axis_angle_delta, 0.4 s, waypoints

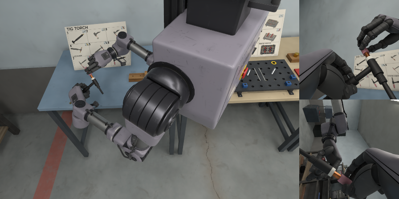R 607 -3 1129, 64 62 -45, -40 78 49, 13, tips 15 33 124, 22 60 125, 5 60 125, -12 43 56, -28 40 51. L 603 61 1051, 41 -70 -58, -74 12 -66, 14, tips 15 -31 124, 22 -60 126, 5 -60 125, -12 -60 122, -30 -55 109. Base. Camera -118 420 1803, 40 -49 -78, -83 -56 -7

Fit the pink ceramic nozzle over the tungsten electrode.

right position: -0.2 0.0 0.1; gripper: 0.0; thumb: 0.2 2.0 -0.7; index: -0.1 -1.0 -0.3; middle: 0.0 -0.9 -0.4; ring: 0.0 0.0 0.0; little: 0.0 0.0 0.0
left position: 0.0 0.0 0.1; rotation: -0.79 0.38 0.48 0.2; gripper: 0.0; thumb: 0.5 -3.9 -2.0; index: -0.2 2.1 -0.9; middle: 0.0 1.2 -0.6; ring: -0.1 0.3 -0.1; little: 0.0 0.0 0.0
base: 0.0 0.0 0.0
